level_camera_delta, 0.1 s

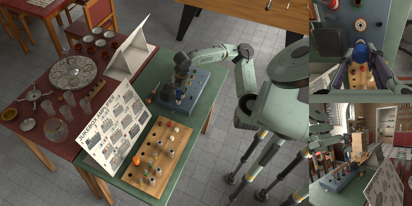R 120 1065 882, 0 100 0, 89 0 -46, 31. Base. Camera 1189, -1 79 61, 100 2 0

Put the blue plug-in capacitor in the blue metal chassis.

R500501500500500500488 B500500500
